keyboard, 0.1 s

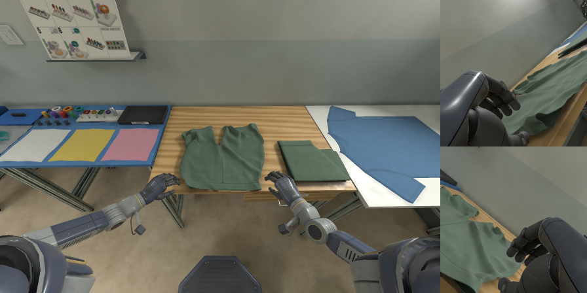R 212 613 321, -25 76 60, -27 -65 71, 30, tips 15 24 124, 21 69 125, 4 70 125, -12 70 122, -28 72 109. L -198 636 317, 48 74 48, -52 68 -52, 31, tips 15 -24 124, 21 -70 125, 4 -70 125, -12 -70 122, -28 -72 109. Base. Head 0 49. Camera 827, 0 75 66, 100 0 0

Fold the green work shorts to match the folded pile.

R> d6 r7 w3 e1 L> k1 x1
